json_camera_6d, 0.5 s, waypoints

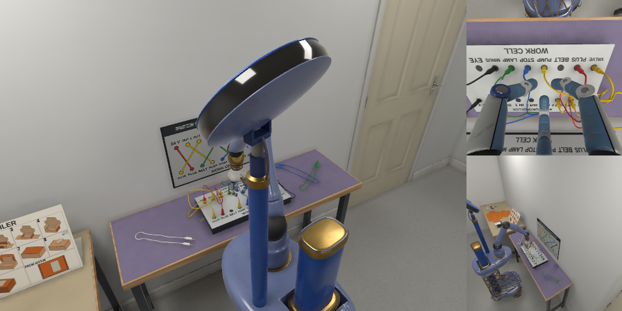R 26 177 1500, 6 82 57, -100 1 10, 27, tips 0 -21 147, 19 11 147, -19 11 147. Base. Camera 1157, -6 -82 -57
{"arm": {"position": [0.026, 0.177, 1.500], "rotation": [-0.076, 0.575, -0.815, -0.995, 0.008, 0.099], "gripper": 0.027, "thumb": [0.000, -0.021, 0.147], "index": [0.019, 0.011, 0.147], "middle": [-0.019, 0.011, 0.147]}, "base": [0.000, 0.000, 0.000]}

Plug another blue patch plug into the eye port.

{"arm": {"position": [0.025, 0.162, 1.489], "rotation": [-0.077, 0.572, -0.817, -0.995, 0.009, 0.100], "gripper": 0.027, "thumb": [0.000, -0.022, 0.147], "index": [0.019, 0.011, 0.147], "middle": [-0.019, 0.011, 0.147]}, "base": [0.000, 0.000, 0.000]}
